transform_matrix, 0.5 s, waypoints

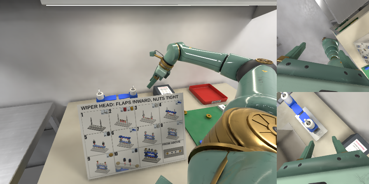R 440 -553 212, 45 21 -87, 41 -91 -1, 60. L 425 303 402, 0 0 -100, 0 -100 0, 110. Base. Head -49 35. Camera 106 -66 567, 54 -61 -58, -75 -66 0
right matrix: 0.793 0.406 0.453 0.440 0.349 -0.914 0.209 -0.553 0.499 -0.008 -0.866 0.212; gripper: 0.060
left matrix: 1.000 0.001 0.000 0.425 0.001 -1.000 0.001 0.303 0.000 -0.001 -1.000 0.402; gripper: 0.110
base: 0.000 0.000 0.000
head: -0.850 0.619

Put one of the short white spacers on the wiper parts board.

right matrix: 0.605 0.719 0.342 0.569 0.620 -0.695 0.364 -0.395 0.499 -0.008 -0.866 0.237; gripper: 0.056
left matrix: 1.000 0.001 0.000 0.425 0.001 -1.000 0.000 0.304 0.000 0.000 -1.000 0.402
head: -0.848 0.620
